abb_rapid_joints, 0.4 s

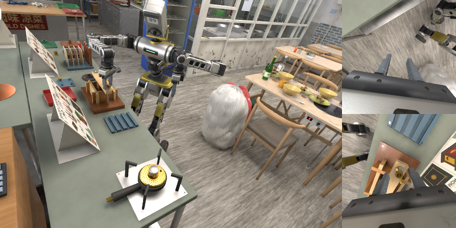R joints 94 23 -86 85 -87 96 143, 484 -76 980, 0 0 -100, 99 16 0, 54. L joints 114 75 -95 122 -75 102 -22, 341 310 1032, 1 0 -100, -94 -34 -1, 42. Torso joints 382. Base. Camera 1343 665 1603, -77 -26 -58, -42 89 16
T_ROB_R: MoveAbsJ [94.5,22.8,-86.4,84.5,-86.6,95.8,142.6], vmax, fine, tool0;
T_ROB_R: g_MoveTo 54.4;
T_ROB_L: MoveAbsJ [114.0,75.2,-94.7,121.8,-75.1,102.2,-21.9], vmax, fine, tool0;
T_ROB_L: g_MoveTo 42.3;
Set_torso [382.4];
Set_base [0.0,0.0,0.0];

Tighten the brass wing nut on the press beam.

T_ROB_R: MoveAbsJ [94.8,24.3,-86.1,85.7,-86.2,96.3,142.2], vmax, fine, tool0;
T_ROB_R: g_MoveTo 55.8;
T_ROB_L: MoveAbsJ [114.0,75.2,-94.7,121.8,-75.1,102.2,-21.8], vmax, fine, tool0;
Set_base [0.1,0.0,0.0];
